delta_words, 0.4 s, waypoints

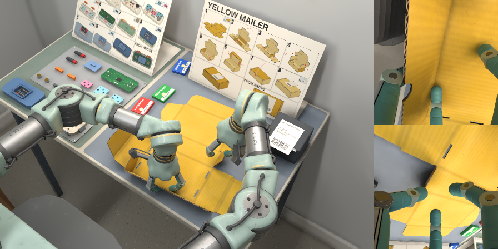R 100 941 669, -25 96 15, -84 -29 46, 38, tips 0 -22 143, 26 15 147, -26 15 147. L -75 999 580, -9 100 -3, -21 1 98, 61, tips 0 71 147, 14 -8 146, -26 -14 143. Base. Camera 1015, 0 78 63, 100 0 0

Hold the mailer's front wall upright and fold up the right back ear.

R left 1 away 1 tipaway 1 tipleft 2 open 5t500491505i500500500m500500500 L left 3 down 12 near 4 tipnear 3 tipleft 1 open 15t500501500i500500500m491478503 B500500500
